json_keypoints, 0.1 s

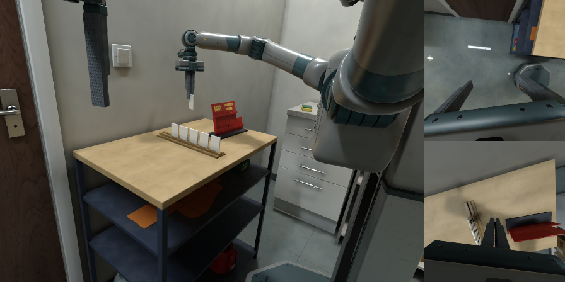R 697 -252 189, -5 2 -100, -61 -79 2, 4. L 446 585 305, 0 0 -100, 0 -100 0, 128. Base. Camera 173 766 369, 34 -88 -33, -92 -38 7
{"right": {"points": [702.9, -254.0, 308.3, 704.1, -242.1, 188.3, 689.4, -261.0, 188.7]}, "left": {"points": [445.8, 585.4, 425.1, 445.6, 511.1, 305.3, 445.6, 659.1, 304.9]}, "base": [0.0, 0.0, 0.000]}

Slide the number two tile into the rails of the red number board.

{"right": {"points": [662.0, -318.4, 344.0, 657.2, -308.9, 224.1, 641.0, -320.6, 225.4]}, "left": {"points": [445.9, 585.4, 424.9, 445.8, 511.3, 304.9, 445.8, 659.3, 304.8]}, "base": [-0.1, 0.1, 0.000]}
